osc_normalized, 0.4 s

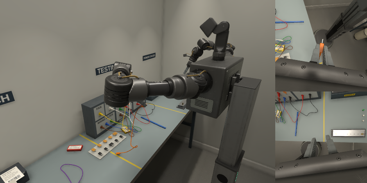R 435 -395 410, 38 20 -91, 34 -94 -6, 30. L 334 313 377, -27 -56 -79, -93 35 7, 11. Base. Camera -231 964 807, 64 -68 -37, -73 -68 -2

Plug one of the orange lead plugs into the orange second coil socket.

[0.000, 0.000, 0.000, 0.000, 0.000, 0.000, 0.46, 0.096, -0.252, 0.541, 0.061, -0.070, 0.150, 1.00, 0.000, 0.000, 0.000]
